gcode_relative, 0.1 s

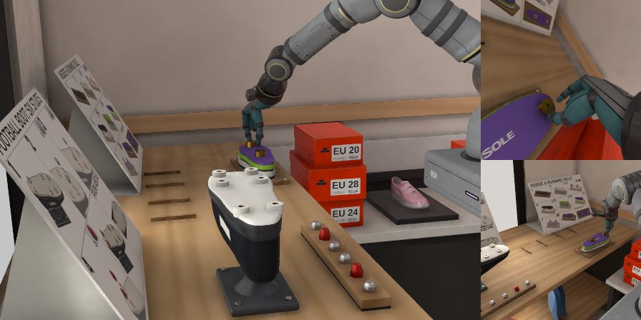R 489 -361 60, 0 0 -100, 35 -94 0, 15, tips 13 20 104, 13 58 105, 6 37 62. Base. Camera 783 1210 396, -16 -96 -23, -98 17 -3

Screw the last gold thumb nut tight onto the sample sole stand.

G91 G1 X9.8 Y2.6 Z0.7 A0.0 B0.0 C0.0 S14.8
M100 (index) 0.3 1.4 -0.2
